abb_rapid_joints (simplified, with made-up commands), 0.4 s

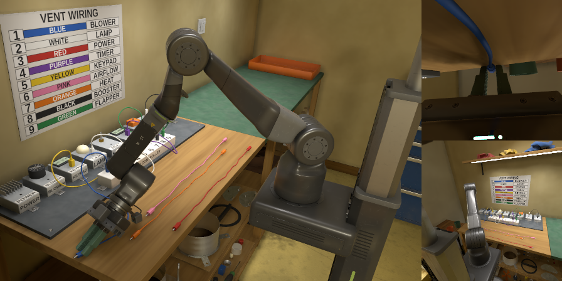R joints -33 63 81 107 34 43, 502 457 17, 22 79 -57, -96 27 0, 14. Torso joints 503. Base. Camera -54 988 695, 35 -83 -43, -90 -42 7
MoveAbsJ [-33.2,62.9,81.1,106.7,34.5,43.3], v10, fine, tool0;
g_MoveTo 14.1;
Set_torso [502.8];
Set_base [0.0,0.0,0.0];

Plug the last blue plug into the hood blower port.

MoveAbsJ [-33.3,62.0,81.2,105.7,34.2,44.6], v10, fine, tool0;
g_MoveTo 0.4;
Set_base [0.1,0.0,0.0];
